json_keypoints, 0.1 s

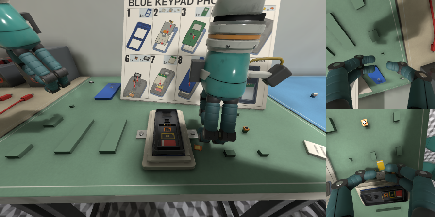R 381 -8 19, 0 0 -100, -99 -17 0, 16, tips 0 -17 129, 12 16 130, -12 16 130. L 361 347 76, 18 7 -98, 14 99 9, 21, tips 0 20 129, 12 -18 131, -12 -18 130. Base. Head 17 34. Camera 192 25 188, 79 24 -56, 29 -96 0
{"right": {"points": [381.8, -8.2, 139.1, 399.2, -4.7, 19.0, 363.7, -10.7, 19.1], "thumb": [0.0, -17.0, 128.9], "index": [11.5, 16.2, 130.0], "middle": [-11.5, 15.9, 130.2]}, "left": {"points": [339.4, 338.7, 193.7, 363.9, 367.0, 77.9, 358.0, 326.3, 74.0], "thumb": [0.0, 19.9, 129.0], "index": [11.5, -18.5, 130.6], "middle": [-11.5, -18.4, 130.4]}, "base": [0.0, 0.0, 0.000], "head": [0.291, 0.599]}

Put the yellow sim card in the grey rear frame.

{"right": {"points": [381.8, -8.2, 127.1, 399.6, -5.9, 7.0, 363.3, -9.5, 7.1], "thumb": [0.0, -17.0, 129.1], "index": [11.5, 15.7, 130.3], "middle": [-11.5, 16.2, 130.3]}, "left": {"points": [339.4, 338.7, 193.7, 364.0, 367.1, 77.8, 358.0, 326.1, 74.0], "thumb": [0.0, 20.1, 129.1], "index": [11.5, -18.8, 130.7], "middle": [-11.5, -18.7, 130.6]}, "base": [0.0, -0.1, 0.000]}
